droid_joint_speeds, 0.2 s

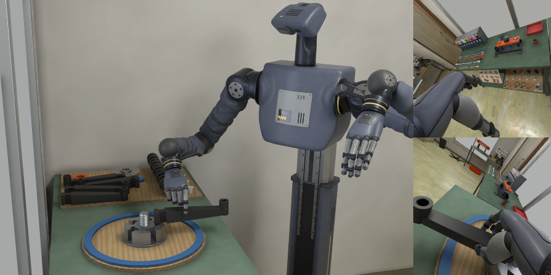R joints -12 37 4 120 67 -66 -30, 402 -239 102, 3 20 -98, 71 69 16, 15, tips 12 30 122, 15 74 124, 6 45 63, -10 43 56, -22 42 51. L joints 43 71 -13 130 71 -97 42, 440 329 384, 0 0 -100, -100 0 0, 96, tips 15 12 123, 21 -106 124, 4 -106 125, -13 -107 122, -28 -104 102. Torso joints 776. Base. Camera 1683 735 796, -79 -55 -27, -57 82 2

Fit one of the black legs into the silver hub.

[-0.05, -0.05, -0.05, -0.05, -0.10, 0.12, -0.11, 1.00, 0.000, 0.000, 0.000, 0.000, 0.000, 0.000, 0.000, 0.000, 0.000, 0.000, 0.000, 0.000, 0.000, 0.000, 0.000, 0.01, -0.01, -0.01, -0.01, -0.01, -0.01, 0.00, 0.00, 0.000, 0.000, 0.000, 0.000, 0.000, 0.000, 0.000, 0.000, 0.000, 0.000, 0.000, 0.000, 0.000, 0.000, 0.000, 0.000, 0.000, 0.000, 0.00]
